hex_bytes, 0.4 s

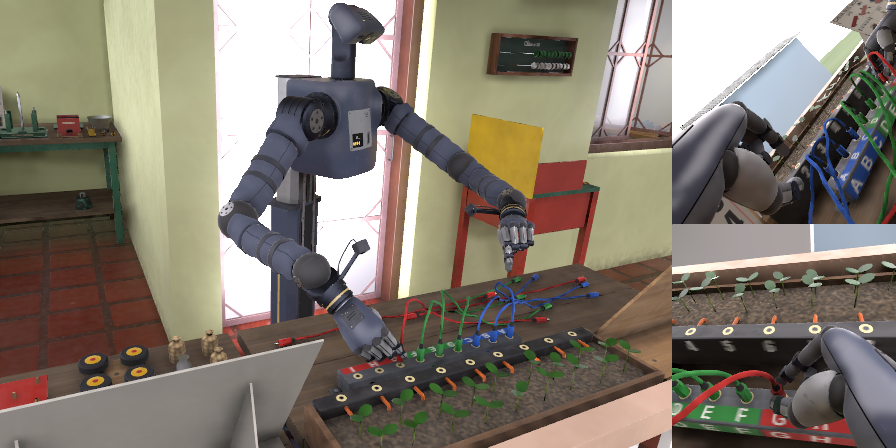R 142 544 878, 67 71 20, 29 1 -96, 2, tips 12 34 125, 16 58 127, 7 45 64, -10 43 57, -22 42 52. L 413 455 1119, -6 77 -64, 27 63 73, 15, tips 15 -26 124, 15 -68 125, 7 -44 74, -10 -40 66, -22 -39 60. Base. Camera 611, 1 32 95, 100 -4 0

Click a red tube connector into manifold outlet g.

7CF8028317EE7F27EEFFF80B8177F08047ED7EA800800800800800800800800800800800800800800800D6B800800800800800800800800800800800800800800800800800800
